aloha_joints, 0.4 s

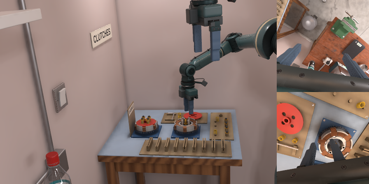R joints 7 80 -26 102 76 -73 7, 358 -468 94, 2 0 -100, -18 98 0, 37. L joints 139 22 -127 58 -45 103 -154, 516 213 538, 0 0 -100, 0 100 0, 110. Torso joints 500. Base. Camera 823 1022 724, -14 -94 -31, -98 18 -9
[2.432, 0.377, -2.225, 1.015, -0.782, 1.795, -2.681, 1.00, 0.119, 1.405, -0.457, 1.782, 1.329, -1.267, 0.115, 0.33, 0.500, 0.000, 0.000, 0.000]

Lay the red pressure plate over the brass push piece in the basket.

[2.433, 0.377, -2.225, 1.016, -0.783, 1.795, -2.681, 1.00, -0.084, 1.586, -0.519, 1.607, 1.573, -0.967, 0.257, 0.82, 0.500, 0.000, 0.000, 0.000]
